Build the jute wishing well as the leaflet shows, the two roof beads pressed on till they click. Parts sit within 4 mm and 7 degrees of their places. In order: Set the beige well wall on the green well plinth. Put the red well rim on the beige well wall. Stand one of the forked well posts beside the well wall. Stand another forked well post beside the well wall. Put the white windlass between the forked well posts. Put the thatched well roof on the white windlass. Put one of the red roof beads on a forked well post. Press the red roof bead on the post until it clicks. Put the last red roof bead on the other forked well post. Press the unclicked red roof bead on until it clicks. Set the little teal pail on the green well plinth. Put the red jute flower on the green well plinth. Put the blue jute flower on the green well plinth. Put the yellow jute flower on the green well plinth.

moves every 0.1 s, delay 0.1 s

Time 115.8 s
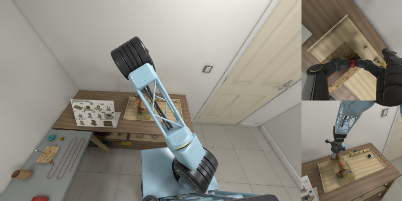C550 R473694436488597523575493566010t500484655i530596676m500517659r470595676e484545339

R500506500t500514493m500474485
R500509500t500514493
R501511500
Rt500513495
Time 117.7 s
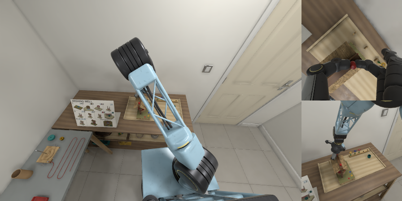C550 R473695436488597523575493566009t500485652i530595676m500517657r470595676e483546339

R501499500
R501499500
hold
R500501500
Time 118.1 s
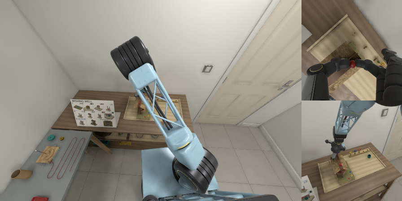C550 R473694435489596524575492566009t500484655i530595676m500516659r470595676e484545338

hold
Rt500514493m500474483
R498501500e494503498
R496501500e493503498
R496501500e496502499
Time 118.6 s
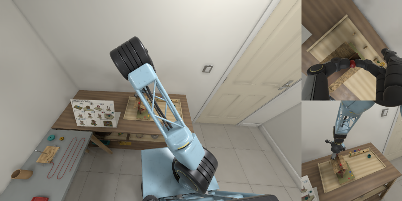C550 R472694435488596524575492566009t500484655i530595676m500517659r470595676e482545338

Rt500512494i500499500m500477485r500499501e499501500
Rt500509496i500498501m500481489r500497501
R500501500r500498501
Rt500506498m500487494
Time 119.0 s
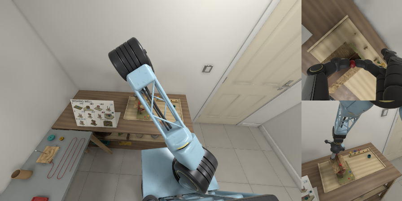C550 R472694436489596524575492566009t500484655i530593677m500517659r470593677e482546337

Rt500502499i500501500m500495498r500501500
Rt500500499m500499500r500502499
R500501500m500499500
Rt500499500m500500499
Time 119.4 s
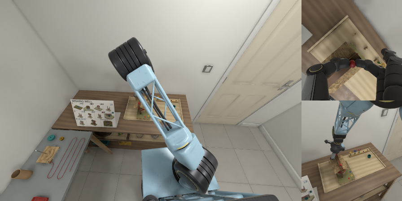C550 R472694435489596524575492566012t500482655i530594677m500518660r470594676e482546337

Rm500501500
Rt500497500m500503500
Rt500496500m500503500
Rm500503500
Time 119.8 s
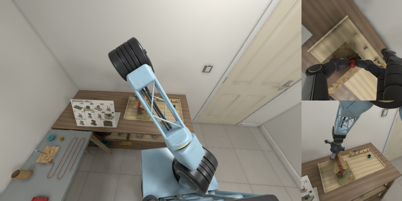C550 R472694435489596524575492566016t500481655i530594677m500520659r470595676e482546337

Rt500497500m500503500
hold
R500500500t500498500
R500499500m500501501
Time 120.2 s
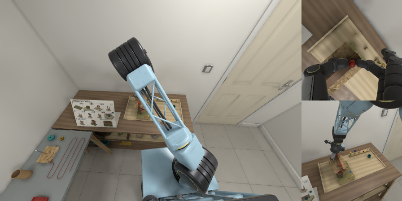C550 R472694435489596524575492566021t500478655i530594677m500522659r470595676e482546337

R500497500t500500501
R501494500i500511494m500499501r500511495
R502491500t500500502i500517491m500499500r500520489
R504489499t500499502i500523486r500520488
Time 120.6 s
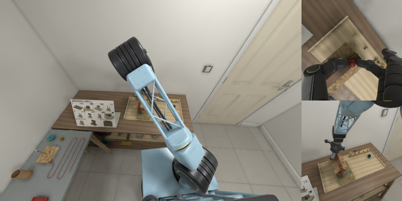C550 R473692435489596524575492566021t500478656i530603673m500522660r470604672e482544336

R503489499i500518488r500516489
R502490499i500513490r500512490
Rt500499501i500508493r500509493
Ri500505495r500506495
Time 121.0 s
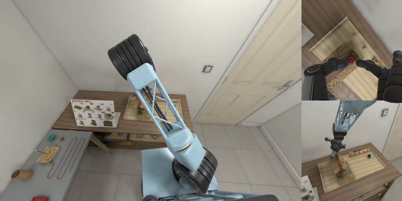C550 R473688435488596524575492566022t500477657i530621660m500522660r470621660e483542335

Ri500503497
Rr500501499
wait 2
Rt500503500m500497500
R500500501t500505500m500495500
hold
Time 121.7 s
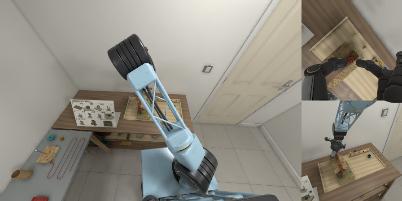C550 R473688435489596524575492566020t500477658i530624657m500521660r470624657e483542335

Rt500504500m500495500
Rt500503500m500495500
Rt500503500m500495500
Rt500503500m500495500
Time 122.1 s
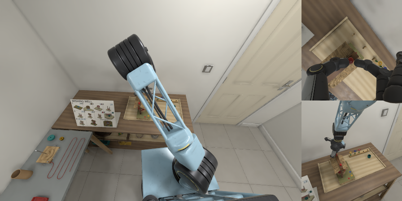C550 R473688435489596524575492566010t500482658i530624657m500515660r470624657e483542335

Rt500504500m500495500
Rt500504500m500495500
Rt500504500m500495500
Rt500500499m500499500
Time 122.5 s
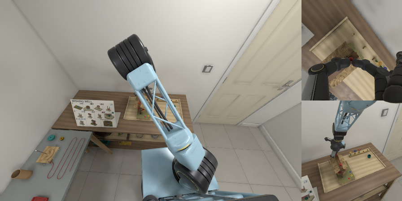C550 R473688435488596524575492566002t500485658i530624657m500510661r470624657e483542335

Rt500502498i500498502m500495497r500498502
Rt500504497i500497503m500494496r500496504
R500500500t500504498i500496503r500494505
Ri500495504m500496498r500496503
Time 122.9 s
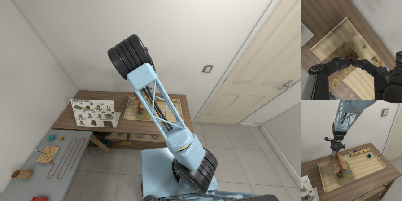C550 R473688435489596524575492566000t500486657i530622659m500507659r470623659e483542335

R500502500i500495504m500496498r500499501
R500505500t500503499m500495498r500497502
R500507500i500496503r500496503
R500508500t500502500m500497500r500498502
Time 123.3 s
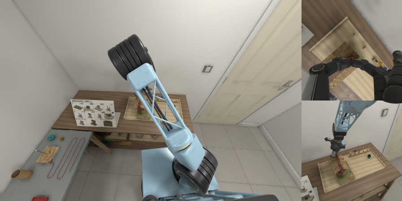C550 R473689436488596524575492566000t500487657i530617663m500506658r470618662e483543335

Ri500499501r500499501
R499507500
Ri500501499m500497500r500501499
Rr500501499
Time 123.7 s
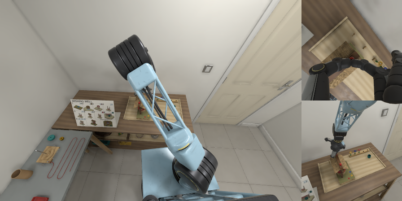C550 R473689436488596525575492566000t500487657i530616664m500507658r470617664e483543336

hold
R500503500
R500498500
R500490500r500499500
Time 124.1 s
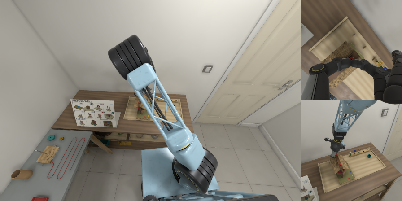C550 R473689436489596524575492566000t500487657i530616663m500507658r470618663e483543335

R502482498t500502499
R510478494t500503499i500500501m500495498r500499501
R520479489t500504498i500499501m500494497r500499501
R522484489i500498502m500493497r500498502
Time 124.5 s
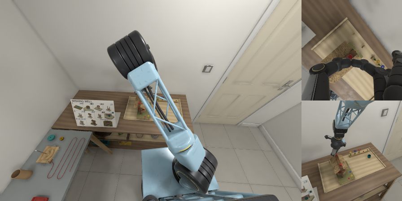C550 R477681433489596524575492566000t500487657i530617663m500506659r470617664e486537331

R517489491t500505497i500497502m500493496r500497502
R509495494i500498502m500492496r500497502
Rt500503499i500492505m500496498r500492505
Rt500501500i500492505m500499500r500492505
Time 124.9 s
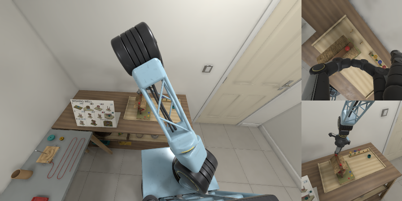C550 R482678431488596524575492566000t500488657i530613666m500506659r470612666e490534329

Ri500496502m500499499r500494504
Rt500500499i500499501m500499499r500499501
Rt500495504i500502499m500505504r500502499
Rt500474518i500506496m500528518r500508495
Rt500447523i500512491m500553524r500513491
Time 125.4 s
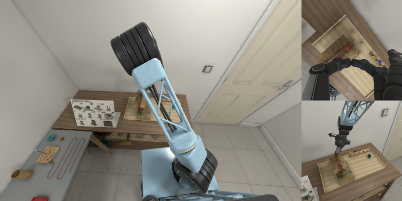C550 R482678431488596524575492566001t500485659i530609669m500509662r470608669e490534329

Rt500427514i500514489m500571515r500515489
Rt500440503i500511491m500557502r500511491
Rt500463496
Rt500486496m500516495
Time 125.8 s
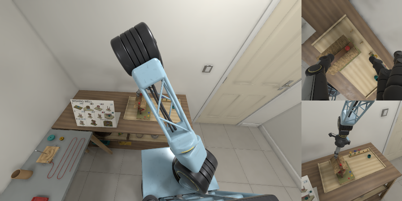C550 R482678431488596524575492566140t500417679i530623658m500580681r470623659e490534329

Rt500494498r500501499
Rt500499499m500502499
R507501500501501500500t500502499m500495500
R515503499502504501500t500507499m500491500
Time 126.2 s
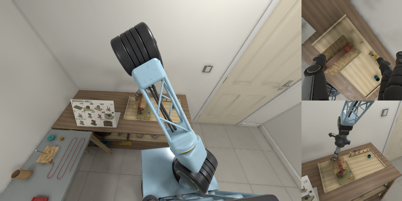C550 R482678431488596524575492566152t500409677i530624657m500589678r470623658e490534329

R524505498504507501500t500509499m500490500
R529507497506510502500t500510499m500490499
R531510497507511502500t500510500m500490500
R531511498508512502500t500508500m500489500
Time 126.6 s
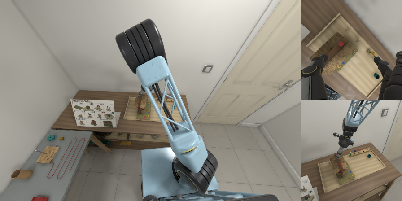C550 R492681430490594532582490557134t500419676i530624657m500576678r470623659e497530331

R525510499507510502500t500507500m500489500e526493509
R518508498505508501500t500506500m500488500e520496508
R513507498504506501500t500507500m500489500e521497509
R511506500503506501500t500508500m500488500e530496511
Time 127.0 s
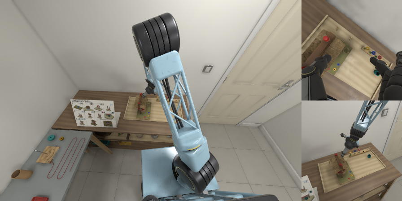C550 R501685430493591542589487544110t500428676i530624657m500561678r470623659e507528334

R513506499503506500500t500508499m500488500
R511506499503505500500t500509499m500488500
R507506498502504500500t500509500m500488500e539499515
R506504500502503501500t500509500m500488500e539500514
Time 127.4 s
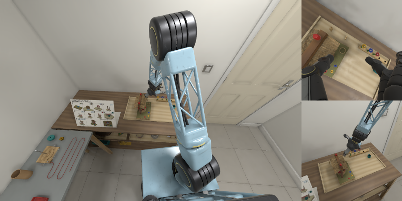C550 R506687429496589546592485536087t500437676i530624657m500548678r470623659e522527340

R508503500502503501500t500510500m500495500e533501511
R507503500502504501500t500510500m500495500e525502509
R506504499502504501500t500510500e520503509
R510507499503506500500t500510500
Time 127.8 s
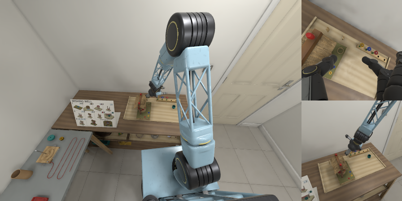C550 R508688430498587548594485531071t500446676i530624657m500541678r470623659e532528344

R517511499505509500500t500511500
R521514500506512500500t500503500i500500501m500493499r500501499
R522515500507513500500t500511498i500496504m500480495r500499501
R521515499507514500500t500502500i500501500m500501500r500502498
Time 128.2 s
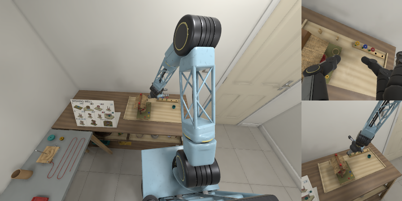C550 R515693430505584554597483517058t500455676i530624657m500537678r470623659e540532351

R521515498506514500500t500503500m500506501
R522515499505514499500i500502498
R522516499504514499500r500503497
R521515499504515499500i500502498
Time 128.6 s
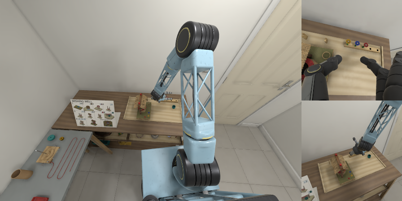C550 R524699429516579559598482496056t500459676i530623658m500538678r470622659e542538357

R521516499503515499500
R522515500503515499500
R522516500502515499500
R522515499501515499500r500504496
